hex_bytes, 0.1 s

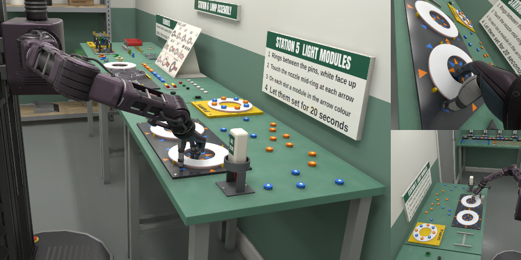R -2 503 1139, 0 100 0, 50 0 87, 61, tips 12 2 104, 20 75 105, 6 76 105, -8 35 50, -18 34 46. Base. Camera 1303, 1 34 94, 100 -4 0

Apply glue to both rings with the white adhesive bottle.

8008007B380080080040E800800800800800800800800800800800800800800800800800800
